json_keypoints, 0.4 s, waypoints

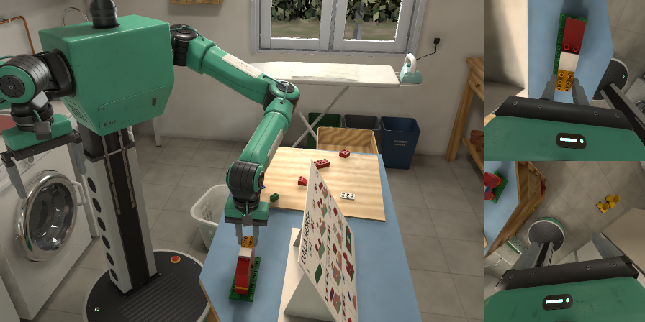R 444 -369 412, 0 0 -100, 0 -100 0, 110. L 606 20 103, 0 2 -100, -82 -58 -1, 31. Base. Camera 1193 -569 840, -62 60 -50, 71 71 -2
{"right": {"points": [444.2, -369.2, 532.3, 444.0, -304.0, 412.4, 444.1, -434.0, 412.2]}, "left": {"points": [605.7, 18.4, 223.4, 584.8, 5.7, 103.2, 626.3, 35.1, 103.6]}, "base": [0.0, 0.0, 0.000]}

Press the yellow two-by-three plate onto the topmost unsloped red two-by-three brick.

{"right": {"points": [446.0, -369.6, 532.0, 445.6, -304.4, 412.1, 445.7, -434.4, 411.8]}, "left": {"points": [606.6, 18.9, 223.3, 577.7, 0.3, 103.3, 633.9, 40.0, 103.3]}, "base": [0.0, 0.1, 0.000]}
